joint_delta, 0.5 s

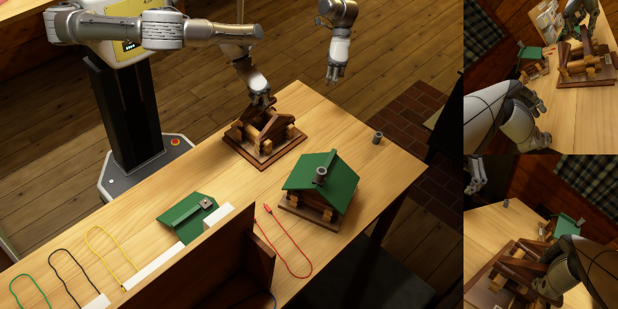R joints 113 9 -99 89 -109 69 -70, 511 190 143, 0 0 -100, 100 2 0, 9, tips 16 38 134, 25 63 135, 10 63 135, -11 46 60. L joints 66 94 -80 102 123 -40 -42, 583 482 141, 0 0 -100, -67 75 0, 37, tips 14 -24 134, 26 -77 136, 7 -77 135, -11 -44 71. Torso joints 727. Base. Camera 1281 -606 1194, -48 42 -77, 66 75 0

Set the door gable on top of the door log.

R491493490503476486502491t504534484i497484493m496482490r500499501 L500500500500500500500501t500500499m500499500r500500500 B500500500
